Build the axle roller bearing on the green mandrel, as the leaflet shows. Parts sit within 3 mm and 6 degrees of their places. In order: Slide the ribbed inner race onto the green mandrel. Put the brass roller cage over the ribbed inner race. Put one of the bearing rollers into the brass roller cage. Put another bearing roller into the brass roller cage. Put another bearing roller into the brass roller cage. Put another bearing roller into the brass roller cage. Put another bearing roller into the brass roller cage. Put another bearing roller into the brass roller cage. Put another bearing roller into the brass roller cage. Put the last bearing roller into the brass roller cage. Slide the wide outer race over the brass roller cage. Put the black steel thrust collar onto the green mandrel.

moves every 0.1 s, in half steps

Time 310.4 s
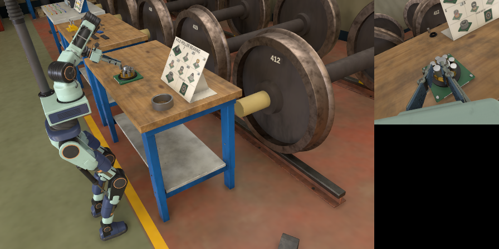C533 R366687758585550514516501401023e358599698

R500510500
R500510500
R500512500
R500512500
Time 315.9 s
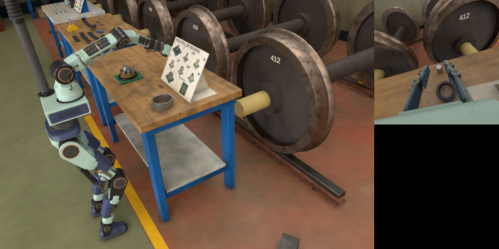C533 R481692780578550539545500411046e397620678

R517524508
R525536511
R528536513
R527534512
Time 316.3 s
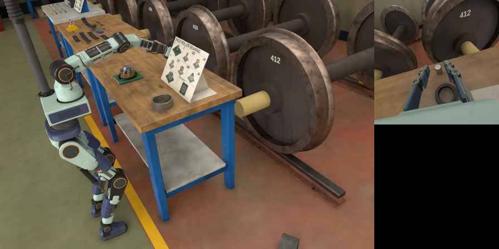C533 R486698782577550539545500411046e397629682

R522530510
R516520506
R509512505
hold
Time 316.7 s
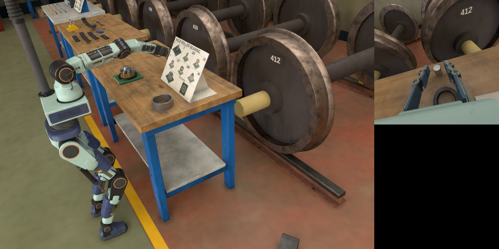C533 R489703784577550539545500411046e395637684

hold
hold
R502500499500500500460
R500500500500500500460
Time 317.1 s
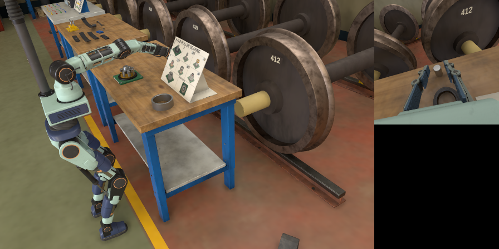C533 R489703784577550539545500411043e395638684

R500500500500500500460
R500500500500500500462
hold
hold
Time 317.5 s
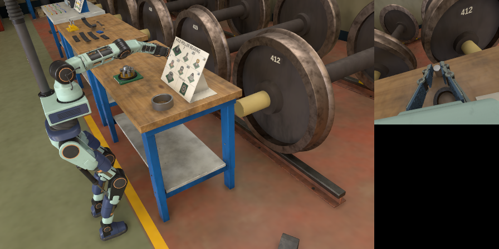C533 R489703784577550539545500411023e395638684

hold
R500500500
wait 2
R498480501
R490460498
R465442490
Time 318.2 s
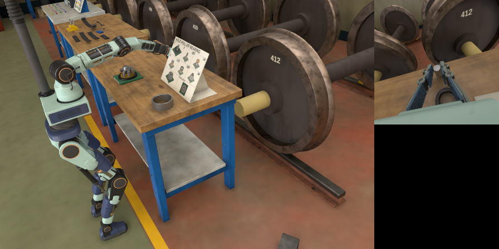C533 R488699784577550539545500411023e396634683

R437440483
R416448475
R403462472
R399472472498500501500
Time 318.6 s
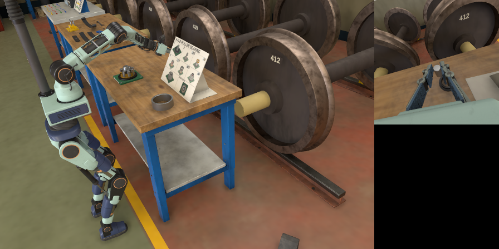C533 R469688778577549540545500411023e396612676

R395474473
R394476471e484440479
R397478472500500500500e482446480
R397478472
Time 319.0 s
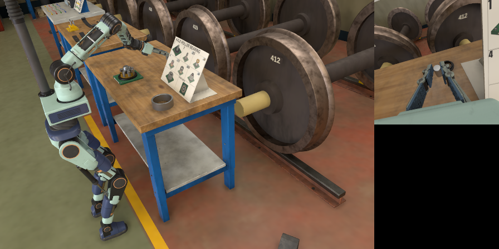C533 R446682771577549540546500411023e392598672

R395478473498498501500
R397478472
R394478471
R394478471
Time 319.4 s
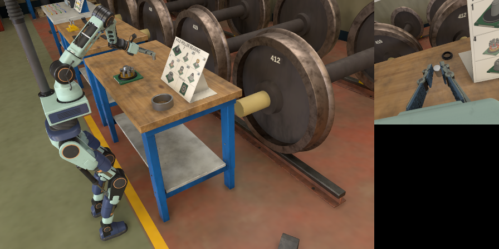C533 R423677765576550541547500412023e385587670

R395476473500500500500
R397478472
R397478472
R395478473498500501500
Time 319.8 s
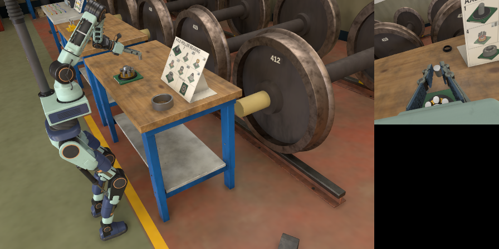C533 R401672758576550542548500412023e376579670

R395478473e463478506
R394482471500500500500e466484511
R397490472
R412504477500500500500
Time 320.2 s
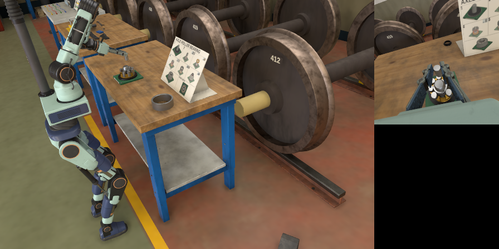C533 R381669753576550542548500412023e368575671

R427518481
R446534487
R461544492
R478548495
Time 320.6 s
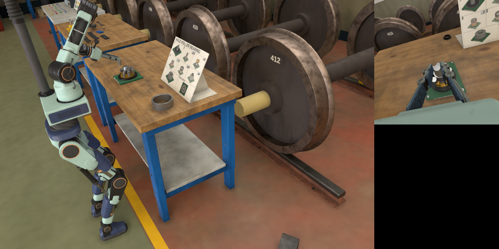C533 R368677749576550542548500412023e364579679

R489546496
R496534500
R498522501
hold
